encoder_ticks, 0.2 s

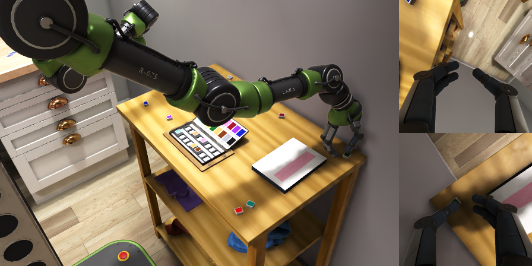R joints 8 41 43 -30 -52 -151, 723 -382 32, -11 -18 -98, -87 50 0, 24, tips 0 -21 145, 12 20 147, -12 20 147. L joints 12 12 95 -42 -108 -95, 501 380 67, 0 0 -100, -35 94 1, 25, tips 0 22 145, 12 -20 146, -12 -20 146. Torso joints 697. Base. Camera -32 -770 771, 43 63 -65, 79 -61 -6
2140,2509,2537,1711,1458,334,24,0,-21,145,12,20,147,-12,20,147,2182,2183,3126,1567,819,972,25,0,22,145,12,-20,146,-12,-20,146,697,0,0,2048

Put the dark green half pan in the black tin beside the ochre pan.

2141,2516,2512,1704,1475,345,25,0,-20,145,12,20,147,-12,20,147,2182,2183,3126,1567,819,972,25,0,22,145,12,-20,146,-12,-20,146,697,0,0,2048
